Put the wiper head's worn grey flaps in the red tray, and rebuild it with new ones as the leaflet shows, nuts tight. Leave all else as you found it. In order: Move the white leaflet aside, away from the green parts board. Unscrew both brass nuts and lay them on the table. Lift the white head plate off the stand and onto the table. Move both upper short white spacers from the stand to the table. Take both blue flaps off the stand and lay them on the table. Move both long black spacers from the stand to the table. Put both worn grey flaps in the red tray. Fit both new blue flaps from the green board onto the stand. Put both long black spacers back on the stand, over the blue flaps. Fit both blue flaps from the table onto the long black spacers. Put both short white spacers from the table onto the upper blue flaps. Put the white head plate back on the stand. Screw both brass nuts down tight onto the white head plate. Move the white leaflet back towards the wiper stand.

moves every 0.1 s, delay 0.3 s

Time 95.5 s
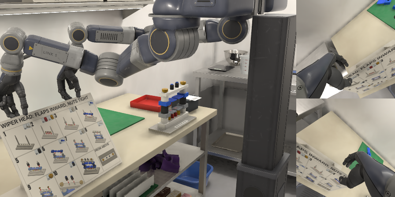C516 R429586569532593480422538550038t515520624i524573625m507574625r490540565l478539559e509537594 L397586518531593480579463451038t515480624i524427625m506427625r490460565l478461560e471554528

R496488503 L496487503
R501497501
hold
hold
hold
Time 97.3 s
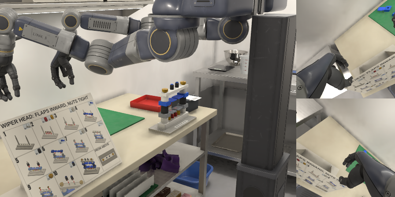C516 R424576572531593480422537550038t515520624i524573625m507574625r490540565l478539559e505529589 L392573521532593480578463450038t515480624i524427625m506427625r490460565l478461560e465544526

B500496500
B499489500
B497480500
B496470500
B495461500
B495454500
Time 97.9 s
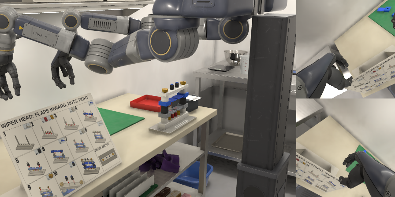C516 R425576573532593480422537550038t515520624i524573625m507574625r490540565l478539559e507529590 L393573522532593480578462450038t515480624i524427625m506427625r490460565l478461560e466544528

B494448500
B493443500
L500500498 B493439500
B493435500
R503499500 B492433501
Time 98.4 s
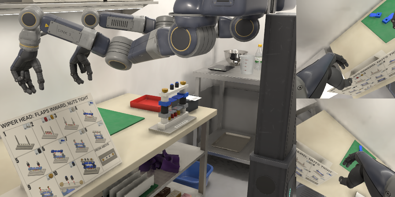C516 R440576591531593480422537550038t515520624i524573625m507574625r490540565l478539559e522529608 L408572540532593480578462450038t515480624i524427625m506427625r490460565l478461560e481544545

B491433500
B492434500
B493436500
B493439500
B493444500
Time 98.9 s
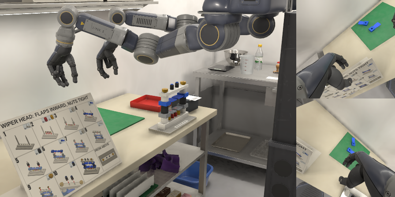C516 R464576618531593480421537549038t515520624i524573625m507574625r490540565l478539559e545529634 L431573567532593480578462450038t515480624i524427625m506427625r490460565l478461560e504544572

B494450500
B495457500
B496464500
B496472500
B497481500
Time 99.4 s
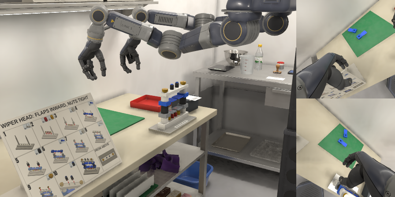C516 R485576643531593480421537549038t515520624i524573625m507574625r490540565l478539559e566529659 L453572592532593480578462450038t515480624i524427625m506427625r490460565l478461560e525544597

B499491500
hold
hold
hold
hold
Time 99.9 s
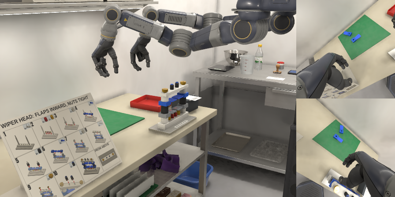C516 R495576654531593479421537549038t515520624i524573625m507574625r490540565l478539559e575529669 L463572603531593480578463450038t515480624i524427625m506427625r490460565l478461560e534544607

hold
R506499503 L506498504
R515501509501498502500 L516502512501502502500
R524504516503496505500 L527505521503504504500
R532505522503495506500 L535506529504506505500
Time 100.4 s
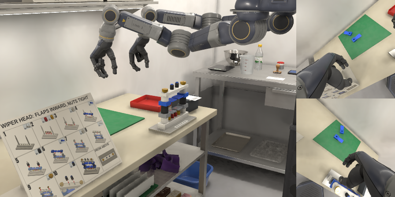C516 R493576652531593480421537549038t515520624i524573625m507574625r490540565l478539559e575529669 L461573602532593480578462450038t515480624i524427625m506427625r490460565l478461560e534544607

R537505525503494506500 L539506533504507506500
R538505525503494507500e536516541 L541507533504507506500e541519517
R537506524503494506500e537514536 L541508532504506505500e542517514
R536506524502494505500e538515531 L540508532504506505500e541517510
R535506524502495505500e541516527 L539509532504506505500e541518506
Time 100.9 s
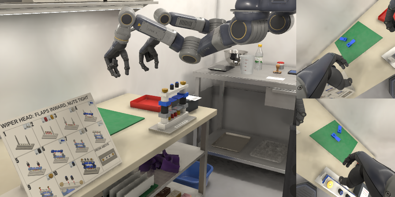C516 R506579662524596487415528545038t515520624i524573625m507574625r490540565l478539559e587538689 L475576614523596483576471442038t515480624i524427625m506427625r490460565l478461560e549553615

R536506524503495506500e543515524 L538508532505506504500e540517502
R536506524503494506500e546515520 L539508532505506504500e539516498
R536506524502494506500e549516516 L540508532505507504500e539516495
R536506524502494506500e552517512 L540508532505507505500e538516492
R534508522502494506500e551517507 L538509531506507505500e536516489
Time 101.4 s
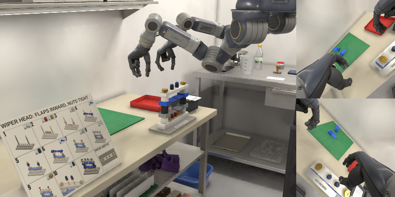C516 R525582676513599494408515537038t515520624i524573625m507574625r490540565l478539559e610546707 L496581633511599489571484431038t515480624i524427625m506427625r490460565l478461560e573563620

R529510519502495506500e548517501 L535511528506507504500e532515486
R521515514502497505500e537516497 L526516521504505503500
R511522507501498502500e522514495 L515524512
R503519501 L506522504501501500500
R500509499 L501511500
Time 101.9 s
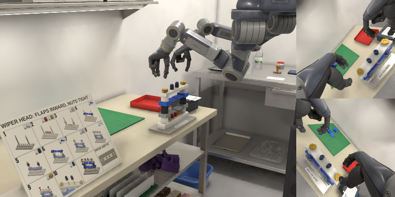C516 R543587690501600499404502527038t515520624i524573625m507574625r490540565l478539559e638555712 L517586651501600498562498421038t515480624i524427625m506427625r490460565l478461560e595572615

hold
hold
hold
hold
hold
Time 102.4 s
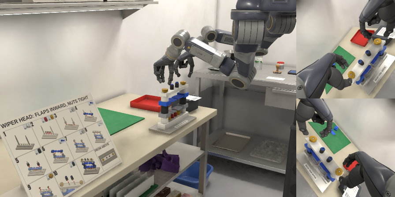C516 R546594692500600500403500525038t515520624i524573625m507574625r490540565l478539559e645560711 L521594655500600499560500420038t515480624i524427625m506427625r490460565l478461560e599577610

R498499497 L499499497
hold
L499499497
hold
hold
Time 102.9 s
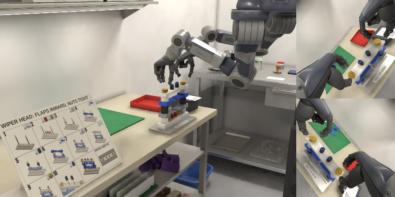C516 R546594692500600499403500525038t515520624i524573625m507574625r490540565l478539559e644560711 L521594655500600499560500420038t515480624i524427625m506427625r490460565l478461560e599577610

hold
Le493507493
Le485516486
Le481518482
Le480517482
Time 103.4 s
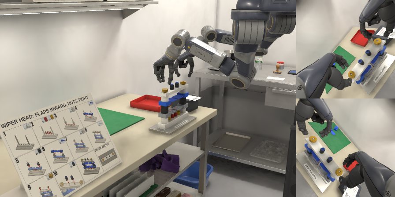C516 R546594692500600500403500525038t515520624i524573625m507574625r490540565l478539559e644560711 L521593655500600500560500420038t515480624i524427625m506427625r490460565l478461560e599577610

Le480515483
Le480513484
Le481510484
Le481509485
Le481508486
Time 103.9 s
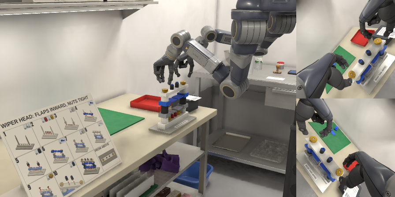C516 R546594692500600500403500525038t515520624i524573625m507574625r490540565l478539559e644560710 L521594654500600499560500420038t515480624i524427625m506427625r490460565l478461560e589586601

Le482506486
Le485504488
hold
hold
hold
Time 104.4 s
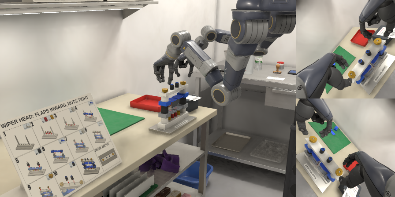C516 R546594692500600500403500525038t515520624i524573625m507574625r490540565l478539559e644560711 L521594654500600499560500420038t515480624i524427625m506427625r490460565l478461560e579591592

R500505499500507500500 L500506499501506500500
R499511498500514500500 L499512498501513500500
R498514497501515500500 L498515497501515500500
R498514497501515499500 L499514498501515500500
R500514498500515499500 L500514499500515500500
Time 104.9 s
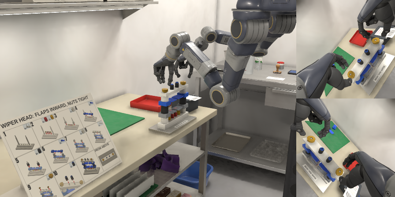C516 R546596692500600499405500532038t515520624i524573625m507574625r490540565l478539559e644561710 L521596655500600500555500416038t515480624i524427625m506427625r490460565l478461560e577591590

R501513499500514500500 L500513499500514500500
R501508499501508501500 L501508499500508500500
R501502499501503500500
hold
hold
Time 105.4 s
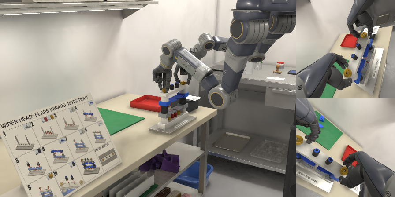C516 R545603692500600500417500556038t515520624i524573625m507574625r490540565l478539559e640567706 L520603654500600500530500405038t515480624i524427625m506427625r490460565l478461560e575593587

Rt500504500i500496500m499495500 Lt500495500i500503500m500504500
Rt500505500i500495500 Li500504500m500505500
Rt500505500m500495500 Lt500495500i500504500
Rt499505500i500495500m500495500 Lt500496500i500504500m500505500
Rt499504500i500495500m500495500 Lt500499500i500504500m500505500
Rt500504500i500495500m500495500 Lt500501500i500504500
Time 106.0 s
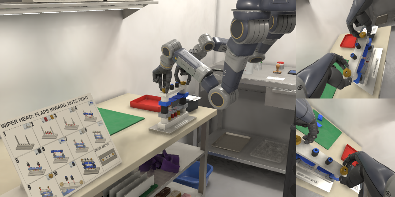C516 R545603692500600500418500557032t516523624i524571625m506570625r490540565l478539559e639568705 L520603654500600500530500405032t515477624i524429625m506430625r490460565l478461560e575593587

Rt500501500i500499500m500499500 Li500504500
Rt501516495i499493498m500492497r500501499l501500499 Li500504500m500499500
Rt503532488i498486495m499486493r500500497l501500497 Li500504500
Rt505541480i497480492m499480490 Li500505500
Rt505539481r500500497 Lt501485496i499506498m500507497r500499499l501500499
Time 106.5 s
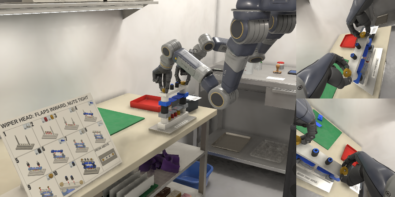C516 R545603692500600500418500557025t515526625i524566626m506566626r490540565l478539559e639568705 L520603654500600500530500405026t515476625i524435625m506435625r490460565l478461560e575593587

Rt505539481i497480493m499480491r500500497l501500498 Lt502475492i498510496m500512495r500500497l501500497
R500499499500499500500l501500498 Lt502480495i498508497m500510497
R500499499500494500500r500500497l500500498e504495504 L500499498501494500500t502478493i498510496m500510496r500500497
R500499499500488500500m502481491r500501497l500500498 L500499499501488500500t502474491i498513495m500512495r500500497l501500498
R500499499500486500500 L500499499500486500500t503472490i498514495m499514494l501500498
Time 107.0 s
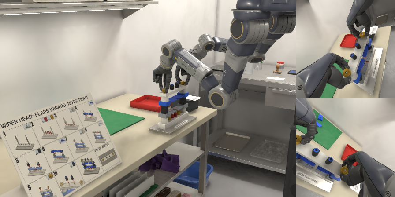C516 R545604691500600500418500557019t515530624i525564625m504564625r490540561l479539556e639568705 L520604654500600500530500405021t515473624i524437625m506436625r490460564l479461558e575593587

R500499499500485500500i495480492r500501498l500501498 L500499499500485500500t504470489m499515494r500500497l500500498
R499499498500485500500 L500499499500485500500t507467486i497515494m499517492r500499497l500500498
R499499497500485500500 L500499498500485500500t508463484i496517494m500518492l500500498
R500499498500485501500t502539481m499482491r499501499l500501499e507491506 L500499498500485500500t509461482i496517493m499519491r500499498l500499498
R500499498500485501500 L500499499500486500500t508465485m499518492r500499498l500499498
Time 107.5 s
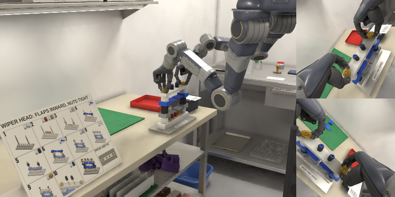C516 R546604692500600500407500537020t517530624i525564625m507563625r490541558l479540553e643565707 L520604655500600501551500414020t512473624i524439625m506436625r490460560l479460555e578594585

R500499497500486500500 L500499499500486500500t507468487i497515494m499516493
R500499497499486500500t501539481r500502499l500501499 L500499498500485500500t507471489i498514495m501514494r500499499l500499498
R500499497499485500500 L500499498500485500500t509467486i498515494m500516492r499499499
R500499496500485500500 L499499498500486500500t511463484i497517493m499519491l500499499
Rt496539481m499484493 L499499497500491500500t512462483i497517493m499520490r499498499
